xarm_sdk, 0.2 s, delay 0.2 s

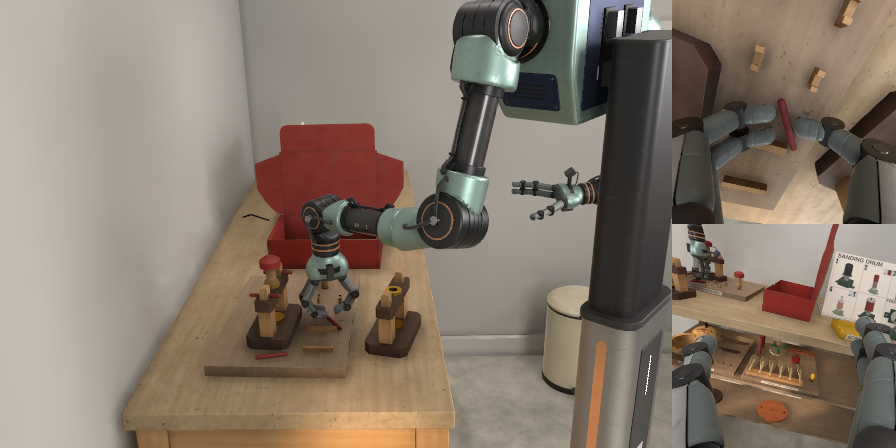R 296 -333 138, 66 75 -7, 74 -63 24, 126, tips 0 -75 146, 12 74 147, -12 74 147. L 386 336 41, 0 -1 -100, -56 -83 1, 15, tips 0 17 129, 12 -15 130, -12 -15 130. Base. Camera -543 1222 727, 67 -66 -35, -71 -70 -5
right.set_servo_cartesian([296.4, -333.2, 137.8, 106.7, -75.8, 122.1])
right.set_gripper_position(850)
right.move_thumb(0.0, -74.9, 145.6)
right.move_index(11.5, 73.7, 146.7)
right.move_middle(-11.5, 73.7, 146.7)
left.set_servo_cartesian([386.1, 336.2, 41.3, 179.6, 0.0, -34.2])
left.set_gripper_position(104)
left.move_thumb(0.0, 17.4, 128.9)
left.move_index(11.5, -15.2, 130.2)
left.move_middle(-11.5, -15.1, 130.3)
base.move(0.0, 0.0, 0.0)

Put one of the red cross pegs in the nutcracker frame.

right.set_servo_cartesian([296.5, -333.1, 137.8, 106.5, -75.7, 122.4])
right.move_index(11.5, 73.6, 146.8)
right.move_middle(-11.5, 73.6, 146.8)
left.set_servo_cartesian([385.1, 334.9, 24.5, 179.6, 0.1, -32.7])
left.set_gripper_position(117)
left.move_thumb(0.0, 17.7, 129.1)
left.move_index(11.5, -17.0, 130.4)
left.move_middle(-11.5, -16.8, 130.5)
base.move(-0.1, 0.1, 0.0)
